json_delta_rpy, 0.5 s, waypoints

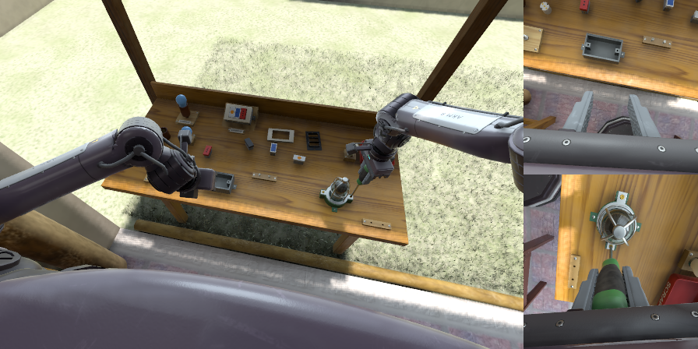R 598 -227 177, 0 -1 -100, 95 30 0, 29. L 421 239 274, 42 4 -91, 10 -99 0, 44. Base. Head 11 57. Camera 124 15 844, 53 11 -84, 20 -98 0

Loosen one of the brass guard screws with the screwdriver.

{"right": {"position": {"x": 0.8, "y": 0.0, "z": 4.2}, "rotation": {"roll": 0.5, "pitch": 0.2, "yaw": -11.2}, "grip": 0.00}, "left": {"position": {"x": 0.3, "y": 0.4, "z": 0.4}}, "base": {"forward": 0.7, "left": -0.2, "turn_left": 0.0}}
